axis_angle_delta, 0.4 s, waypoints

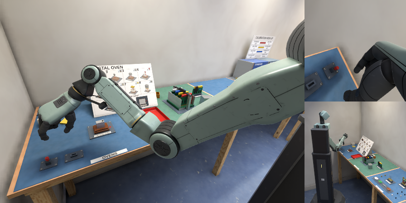R 730 -150 109, 35 -11 -93, 58 81 12, 31, tips 20 21 149, 20 91 150, 8 52 89, -13 48 79. Base. Camera 365 249 483, 2 -89 -46, -100 -6 6

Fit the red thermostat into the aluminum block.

position: 2.7 4.5 -2.6; rotation: -0.40 0.29 0.87 6.1; gripper: 3.1; thumb: 0.0 0.0 0.0; index: 0.0 0.0 0.0; middle: 0.0 0.0 0.0; ring: 0.0 0.0 0.0
base: 0.0 0.0 0.0
